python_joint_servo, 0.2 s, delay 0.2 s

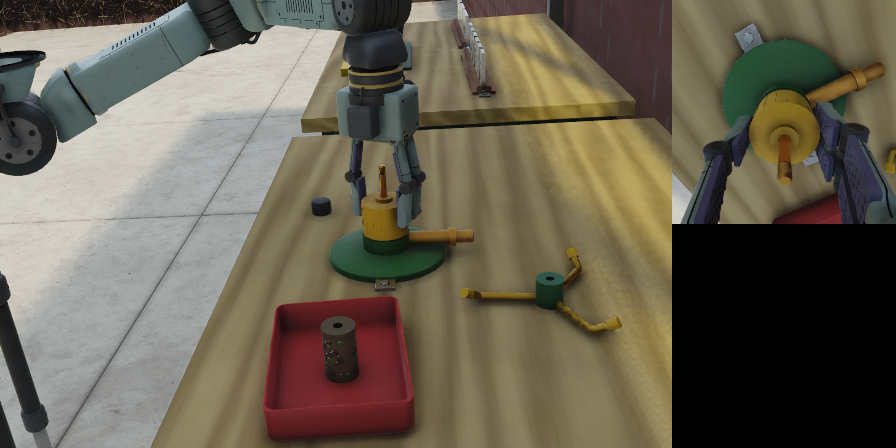R joints -2 112 90 81 68 93 -119, 654 -374 70, 0 0 -100, 63 -78 0, 55. Torso joints 547. Base. Camera 339 -1166 431, 28 87 -41, 94 -34 -8
arm.servo_j([-0.027, 1.957, 1.569, 1.413, 1.189, 1.629, -2.081])
arm.gripper.move(0.055)
torso.move(0.547)
base.move(0.000, 0.000, 0.000)

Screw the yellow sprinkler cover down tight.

arm.servo_j([-0.024, 1.935, 1.545, 1.408, 1.214, 1.651, -1.809])
arm.gripper.move(0.044)
